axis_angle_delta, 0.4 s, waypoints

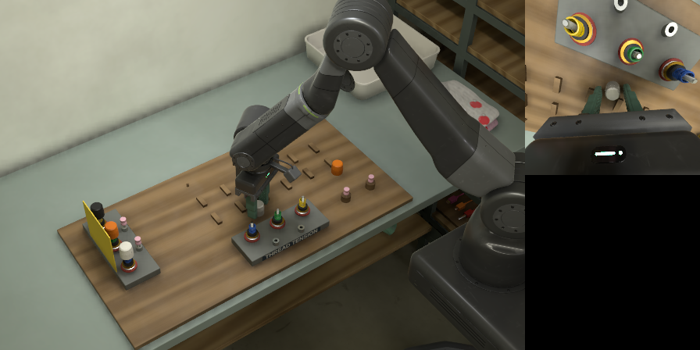R 481 283 813, 0 0 -100, -46 89 0, 39. Base. Camera -524 936 2091, 59 -39 -70, -55 -83 0

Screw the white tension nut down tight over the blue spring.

position: 0.0 0.0 0.0; rotation: 0.00 -0.15 -0.99 0.5; gripper: 2.2
base: 0.0 -0.1 0.0
